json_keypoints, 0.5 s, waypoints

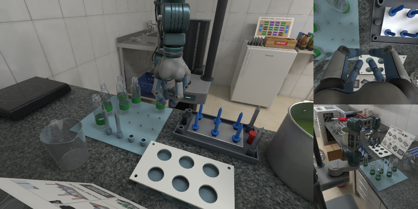R 509 84 191, 0 0 -100, 68 73 0, 30, tips 0 -24 158, 24 0 158, 0 25 158, -24 0 158. Base. Camera 978 228 484, -77 -32 -55, -39 92 1
{"arm": {"points": [509.1, 84.0, 310.7, 491.6, 65.9, 190.7, 525.8, 102.6, 190.7], "thumb": [0.0, -24.5, 157.8], "index": [24.5, 0.0, 157.5], "middle": [0.0, 24.7, 157.5], "ring": [-24.5, 0.0, 157.7]}, "base": [0.0, 0.0, 0.000]}

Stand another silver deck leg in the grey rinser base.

{"arm": {"points": [579.1, -54.8, 314.3, 559.5, -70.2, 194.3, 599.0, -39.3, 194.3], "thumb": [0.0, -24.1, 157.7], "index": [24.2, 0.0, 157.4], "middle": [0.0, 24.3, 157.4], "ring": [-24.3, 0.0, 157.6]}}
